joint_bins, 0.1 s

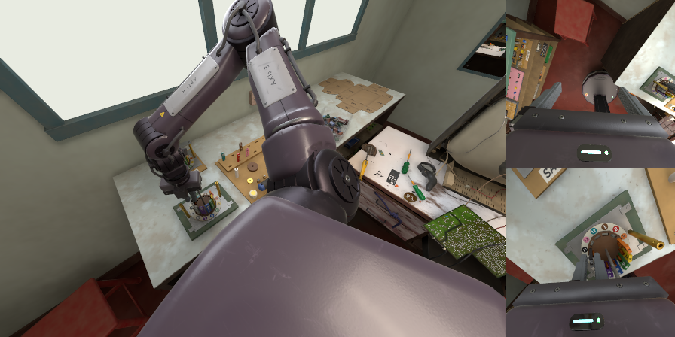R joints -54 137 36 118 -55 11 30, 418 -238 85, 0 0 -100, -81 -59 1, 13. L joints 147 26 -133 95 -75 48 146, 494 180 335, 0 0 -100, 0 -100 0, 110. Torso joints 726. Base. Head -63 50. Camera 90 -69 612, 28 -57 -77, -89 -45 0

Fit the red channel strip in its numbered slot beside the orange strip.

136 127 130 131 123 134 129 30 128 128 128 128 128 128 128 255 128 128 128 128 128 128
